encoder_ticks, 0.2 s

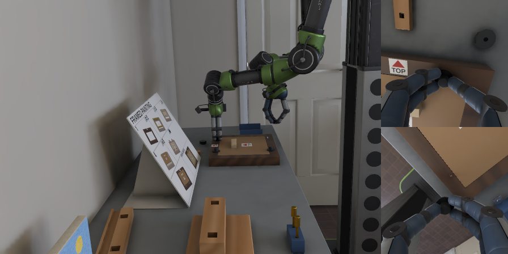R joints -45 -13 106 39 -98 85, 239 27 108, 2 -1 -100, 80 -60 2, 11, tips 0 -13 144, 12 14 147, -12 15 147. L joints -18 7 75 36 -74 100, 480 38 50, -1 7 -100, -1 -100 -7, 11, tips 0 13 144, 12 -14 147, -12 -15 147. Torso joints 835. Base. Camera 447 1552 476, 9 -97 -24, -100 -8 -6
1538,1901,3253,2488,938,3017,11,0,-13,144,12,14,147,-12,15,147,1847,2133,2901,2455,1204,3182,11,0,13,144,12,-14,147,-12,-15,147,835,0,0,2048

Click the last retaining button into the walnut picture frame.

1540,1965,3148,2455,939,2942,0,0,-4,141,12,5,144,-12,6,143,1847,2128,2922,2453,1192,3190,25,0,22,146,12,-21,147,-12,-21,147,835,0,0,2048
